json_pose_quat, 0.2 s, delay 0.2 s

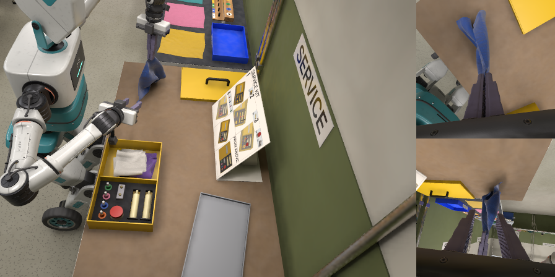R 362 -117 190, 25 85 -47, -96 28 0, 41. L 416 139 227, -6 -14 -99, 92 -40 0, 2. Base. Camera 494 -1046 1131, 13 63 -77, 99 -4 13
{"right": {"position": [0.362, -0.117, 0.190], "rotation": [0.412, -0.514, 0.687, 0.307], "gripper": 0.041}, "left": {"position": [0.416, 0.139, 0.227], "rotation": [0.041, 0.834, 0.546, -0.063], "gripper": 0.002}, "base": [0.000, 0.000, 0.000]}

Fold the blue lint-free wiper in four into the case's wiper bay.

{"left": {"position": [0.420, 0.122, 0.285], "rotation": [0.054, 0.833, 0.545, -0.081], "gripper": 0.000}}
